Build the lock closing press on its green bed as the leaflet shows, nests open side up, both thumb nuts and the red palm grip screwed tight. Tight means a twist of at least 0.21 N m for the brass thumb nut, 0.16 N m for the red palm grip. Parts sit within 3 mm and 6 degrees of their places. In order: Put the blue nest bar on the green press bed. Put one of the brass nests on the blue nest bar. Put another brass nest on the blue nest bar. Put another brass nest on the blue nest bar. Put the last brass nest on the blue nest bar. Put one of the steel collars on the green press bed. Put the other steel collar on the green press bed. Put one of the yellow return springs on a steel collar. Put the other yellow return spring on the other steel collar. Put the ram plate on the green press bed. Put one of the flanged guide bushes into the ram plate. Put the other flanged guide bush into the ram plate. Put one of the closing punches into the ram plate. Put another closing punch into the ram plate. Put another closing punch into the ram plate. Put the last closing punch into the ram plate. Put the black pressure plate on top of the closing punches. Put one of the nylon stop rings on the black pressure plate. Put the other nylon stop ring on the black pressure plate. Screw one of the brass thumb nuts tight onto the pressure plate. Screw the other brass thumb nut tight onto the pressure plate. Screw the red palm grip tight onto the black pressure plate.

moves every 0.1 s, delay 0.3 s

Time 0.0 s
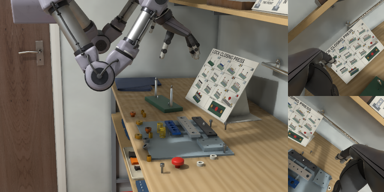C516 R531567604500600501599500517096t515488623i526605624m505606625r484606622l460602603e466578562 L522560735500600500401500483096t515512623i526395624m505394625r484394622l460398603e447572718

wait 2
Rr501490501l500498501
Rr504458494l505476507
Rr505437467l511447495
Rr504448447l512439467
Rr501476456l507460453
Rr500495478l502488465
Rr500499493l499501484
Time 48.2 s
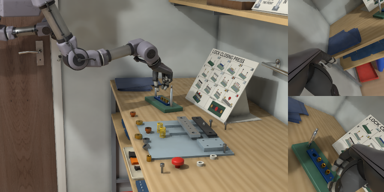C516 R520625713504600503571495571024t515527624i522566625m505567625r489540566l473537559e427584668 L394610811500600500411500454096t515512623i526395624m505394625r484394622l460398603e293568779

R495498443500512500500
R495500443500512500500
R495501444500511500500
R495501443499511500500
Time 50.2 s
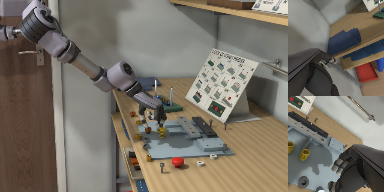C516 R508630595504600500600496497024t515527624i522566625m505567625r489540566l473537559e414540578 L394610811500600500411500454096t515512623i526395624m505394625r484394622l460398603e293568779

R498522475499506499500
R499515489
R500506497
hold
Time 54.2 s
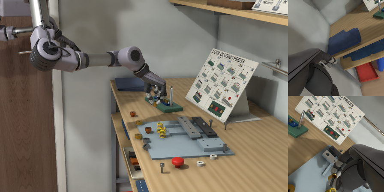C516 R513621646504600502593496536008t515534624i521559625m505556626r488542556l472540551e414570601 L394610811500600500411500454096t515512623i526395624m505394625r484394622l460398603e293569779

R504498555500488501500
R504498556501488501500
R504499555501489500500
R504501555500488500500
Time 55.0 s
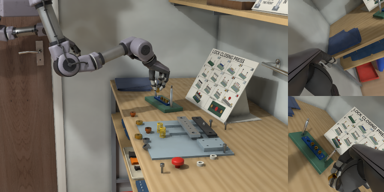C516 R517619694503600503575496566008t515534624i521559625m505556626r488542556l472540551e423586650 L393610811500600500411500454096t515512623i526395624m505394625r484394622l460398603e293569779

R503512554500488500500t500511497r500501500
R504515553501488500500i500494498
R504521550501489499500m500494497
R503527544500491499500
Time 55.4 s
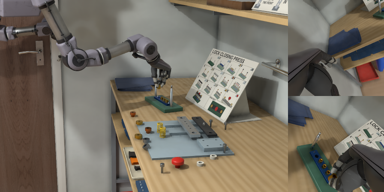C516 R519622717502600503563496578007t515534624i521558625m505556626r488542556l472540551e428583671 L393610811500600500411500454096t515512623i526395624m505394625r484394622l460398603e293569779

R501531531500494500500l500501499
R501530516501497500500
R501519505
R500507500500500499500
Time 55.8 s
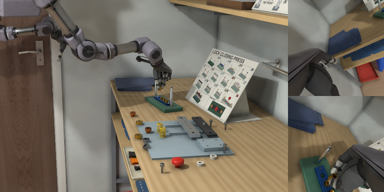C516 R520630739502600503549496587007t515535624i521558625m505556626r488543556l472540551e436574685 L394610811500600500411500454096t515512623i526395624m505394625r484394622l460398603e293569779

Rt500509497i500496499m500495498
Rt500507498m500496499
Rl500500501
R500502499m500496498
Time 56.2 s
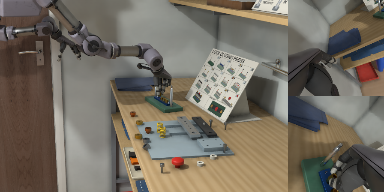C516 R521638744502600504546496589007t515535624i521558625m505555626r488543556l472541550e439571688 L394610811500600500411500454096t515512623i526395624m505394625r484394622l460398603e293568779

R500504498499500499500
R500505499
R500505500
R500505500
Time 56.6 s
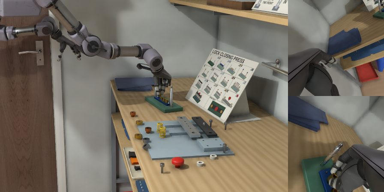C516 R521639743502600504546496588008t515534624i521558625m505556626r488543556l472541551e439571688 L394610811500600500411500454096t515512623i526395624m505394625r484394622l460398603e293568779

R500506499
R500505500
R500503500
Rt500505499i500498499m500497499
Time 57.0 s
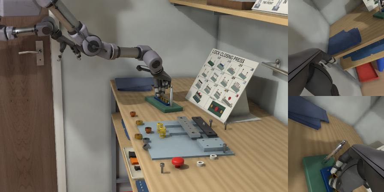C516 R521641743503600503546496589008t515534624i521558625m505556626r488543556l472541551e439571688 L394610811500600500411500454096t515512623i526395624m505394625r484394622l460398603e293568779

Rt500501500i500499500m500499500
R499502500t500499500i500501500m500501500
hold
Rt500499500i500501500m500501500
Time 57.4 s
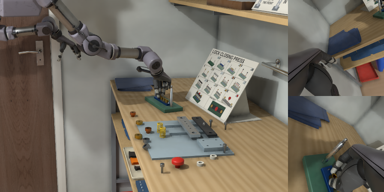C516 R521642743503600503546496588008t515534624i521558625m505556626r488543556l472541551e440570689 L394610811500600500411500454096t515512623i526395624m505394625r484394622l460398603e293568779

Rt500498500i500501500m500501500
Rt500495500i500504500m500504500
Rt500492500i501507500m500510499r500498504l500498503
Rt500491500i501506500m500509499r500499505l500499504
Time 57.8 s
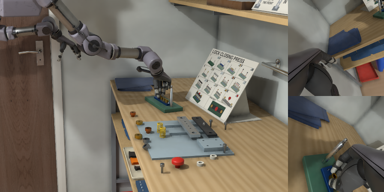C516 R521642743503600503546496588010t515534624i522560626m505557626r488543556l472541551e440570689 L394610811500600500411500454096t515512623i526395624m505394625r484394622l460398603e293568779

Rt500491500i500502500m500505499r500499505l500499504
Rr500499505l500499504
Rt500496501m500499500r500499504l500499504
Rt500497501r500498504l500499504
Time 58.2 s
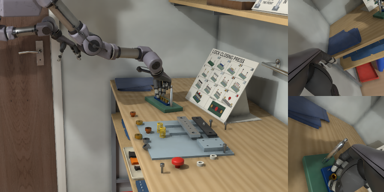C516 R521642743503600503546496588022t515529624i522566626m505565625r488542559l473539554e440570689 L394610811500600500411500454096t515512623i526395624m505394625r484394622l460398603e293568779

Rt500500501m500501500l500499502
Rt500504499i500497499m500498499
Rt501509499i500495499m500496499r500501498l500500498
Rt501512497i500494498m500494498r500500497
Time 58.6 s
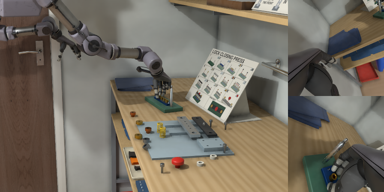C516 R521642743503600503546496588027t515524624i522566625m505566625r489540565l473538559e440570689 L394610811500600500411500454096t515512623i526395624m505394625r484394622l460398603e293568779

R500496500t501510498i500497499m500496499l500500498
R500485500t500503499i500501500m500501500r500499500l500499500
R500470500t499494501i501506501m500505501r500500502l500500501
R500456500t499491503i501507502m500506502r500500503l500500502
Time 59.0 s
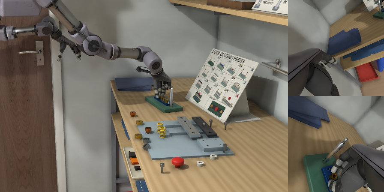C516 R520642743503600503546497589013t516533623i522561624m505562624r489540563l473538558e440570689 L394610811500600500411500454096t515512623i526395624m505394625r484394622l460398603e293568779

R501451500t499493502
R501457500
R501469500t500499500i500501500m500501500
R500485500
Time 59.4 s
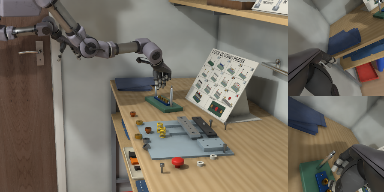C516 R520628743503600503546496588023t515528624i522566625m505566625r489540565l473538559e436573688 L394610811500600500411500454096t515512623i526395624m505394625r484394622l460398603e293568779

hold
hold
hold
Rt500499500i500501500
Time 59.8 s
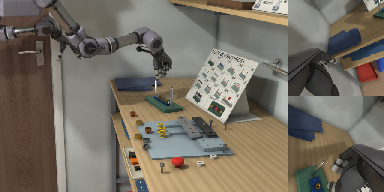C516 R520617743503600503546496589026t515526624i522568626m505567625r489540566l473538559e436573689 L394610811500600500411500454096t515512623i526395624m505394625r484394622l460398603e293568779

Rt500493502i501508502m500493495
Rt500480502i502521502m500482481
Rt500470500i502528500m500478465
Rt501469497i503528497m500485461
Rm500494470
hold
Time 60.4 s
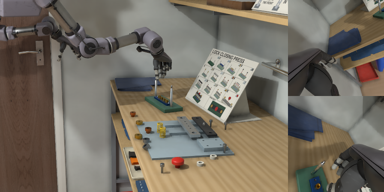C516 R520617743503600503546496589034t515519626i523577628m505559619r489540566l473538559e436573689 L394610811500600500411500454096t515512623i526395624m505394625r484394622l460398603e293568779

Rt500496499m500499493
hold
hold
R499500487500502501500t500503501i500494501
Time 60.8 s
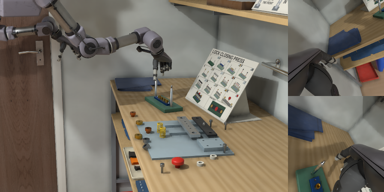C516 R520617743503600503546496589069t515490624i526604625m505544579r489540566l473538559e436573689 L394610811500600500411500454096t515512623i526395624m505394625r484394622l460398603e293568779

R498501471501503502500t500506501i499490501
R496502455501505503500t500509502i499488501
R495502447501506504500t500510501i499489500
R495502443501507504500t499511500i499490500
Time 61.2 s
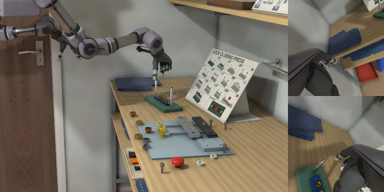C516 R520617739502600503548496588068t515489623i525601625m505543575r489540566l473538559e435573688 L394610812500600500411500454096t515512623i526395624m505394625r484394622l460398603e293568779

R495502442502507505500t499510500i499490500
R495502442502506505500t500509500i499489500
R495502442502506505500t500509500i499489500
R495503443502507504500t500510500i499489500
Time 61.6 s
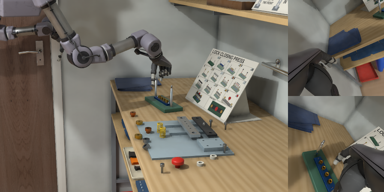C516 R518618720498600505555497584051t515500625i524588626m505543575r489540566l473538559e432581672 L394610811500600500411500454096t515512623i526395624m505394625r484394622l460398603e293568779

R495503444502507504500t500509500i500495500
R494504443502507504500t500508500i500496500
R495503443502506504500t500508500
R495504442502506504500t500500499i499495499m500500499
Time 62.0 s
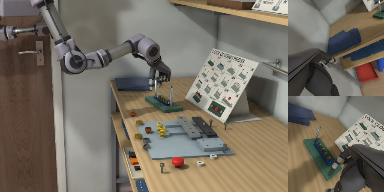C516 R515619693492599509564498577030t515513625i523573626m505543575r489540566l473538559e429584647 L394610811500600500411500454096t515512623i526395624m505394625r484394622l460398603e293568779

R495504442503507504500t500504499i499491498m500500497r500501498l500500498
R495505442503507504500t500502500i500501500m500501500r500501500l500500501
R495505443503507504500t500503500i500500501l500500501
R495506443503507504500i501505501m500500502r500500501l500500501
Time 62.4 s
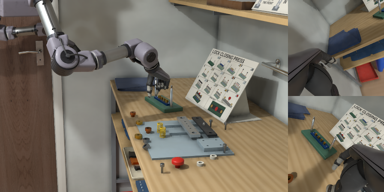C516 R512621669487598513571500571022t515519624i522569625m505543574r489540566l473538559e427577619 L394610811500600500411500454096t515512623i526395624m505394625r484394622l460398603e293568779

R494507443503506503500
R494508442503506503500
R495508443503507504500
R495510445503507504500
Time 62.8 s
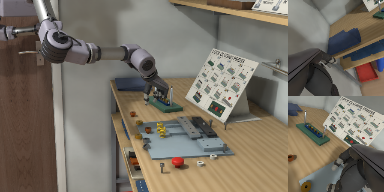C516 R509623645483597518578501563019t515522624i522569626m505544575r489541566l473538560e425560594 L394610811500600500411500454096t515512623i526395624m505394625r484394622l460398603e293568779

R495513446503506503500
R495520448503506503500
R495527455502505502500
R496532476501503501500
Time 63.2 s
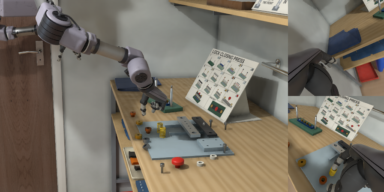C516 R506627621481595524583503555020t515522624i523571626m505543575r489540566l473538560e426542583 L394610811500600500411500454096t515512623i526395624m505394625r484394622l460398603e293568779

R498532492500501501500
R500521501500500501500
hold
R500500499
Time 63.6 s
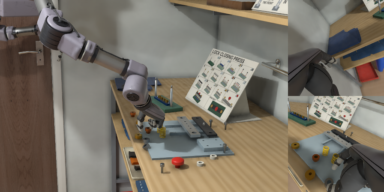C516 R504638605480594528586503550020t515522624i523571626m505543575r489540566l473538560e427547586 L394610811500600500411500454096t515512623i526395624m505394625r484394622l460398603e293568779

hold
hold
R501504500
R501508499
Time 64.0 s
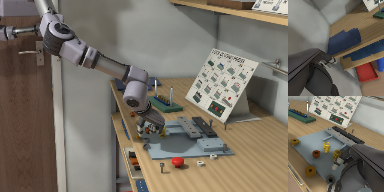C516 R504642606480594528586503550020t515522624i523571626m505543575r489540566l473538560e428552590 L394610811500600500411500454096t515512623i526395624m505394625r484394622l460398603e293568779

R500511500
R500511501t500501500i500498500
R500509500t500505500i500495500
R500506500
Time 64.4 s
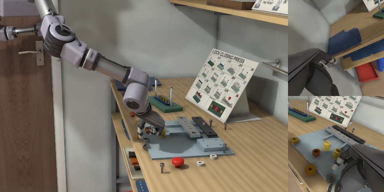C516 R505644606480594528586503550020t515522624i523571626m505543575r489540566l473538560e428554591 L394610811500600500411500454096t515512623i526395624m505394625r484394622l460398603e293568779

R500503500t500504500i500495500
Rt500504500i500495500
Ri500495500
Rt500501500i500498500
